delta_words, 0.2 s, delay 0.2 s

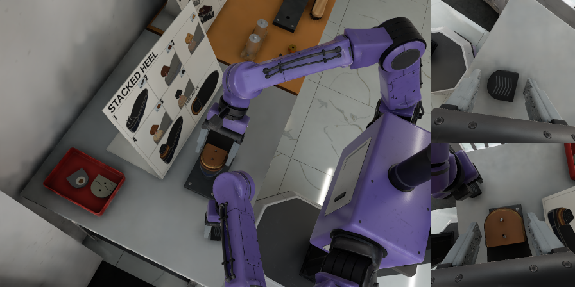R 95 771 342, -20 86 -48, -92 0 39, 72. L 130 908 170, -1 96 -28, -100 0 3, 68. Base. Camera 940, 11 90 43, 99 -13 0

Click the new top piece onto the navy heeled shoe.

R right 0 tipaway 0 L down 14 near 4 cw 1 B500500500
